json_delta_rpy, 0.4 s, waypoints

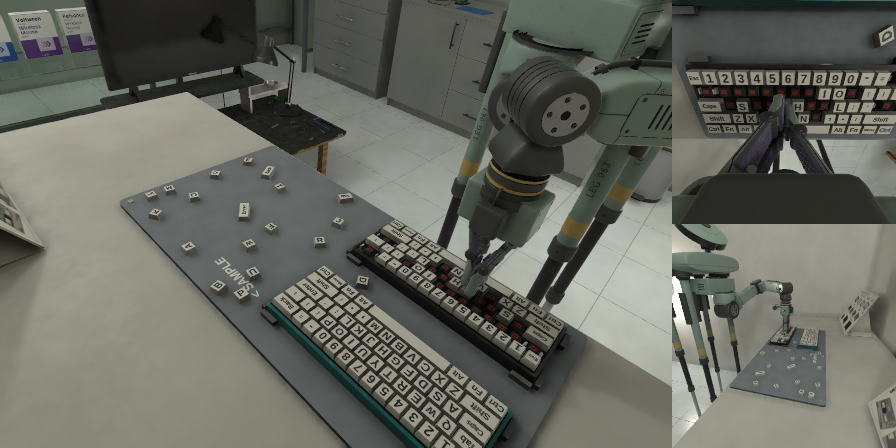R 545 165 61, 0 0 -100, 14 -99 0, 0. Camera 949 334 440, -51 -59 -62, -79 60 8

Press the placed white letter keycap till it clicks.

{"arm": {"position": {"x": 0.0, "y": 0.0, "z": -4.0}}}
